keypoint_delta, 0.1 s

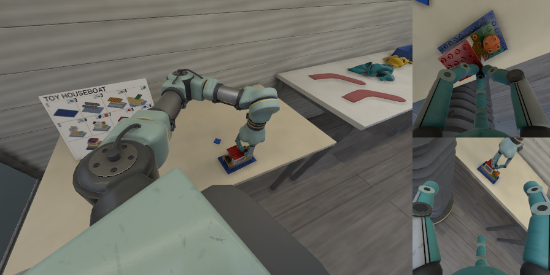R 394 297 22, -58 56 59, 73 2 69, 142, tips 0 -82 147, 71 41 147, -71 41 147. L 167 473 341, 1 100 1, 89 -1 45, 9, tips 0 11 146, 12 -7 146, -11 -7 146. Base. Camera 572, 0 75 66, 100 0 0

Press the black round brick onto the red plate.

R500500500 L500511500503499502495499498t500480488i475515481m527513481 B500500500
